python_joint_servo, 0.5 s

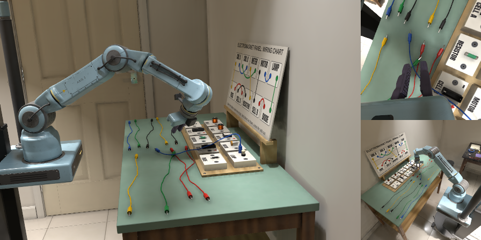R joints 11 54 -14 67 -7 114 -12, 612 -97 910, -34 50 -80, 82 57 0, 21. Torso joints 474. Base. Camera 468 -1476 1304, 11 96 -25, 99 -12 -6
arm.servo_j([0.186, 0.946, -0.239, 1.171, -0.121, 1.992, -0.208])
arm.gripper.move(0.021)
torso.move(0.474)
base.move(0.000, 0.000, 0.000)

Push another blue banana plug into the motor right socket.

arm.servo_j([0.202, 0.922, -0.220, 1.522, 0.188, 1.854, -0.162])
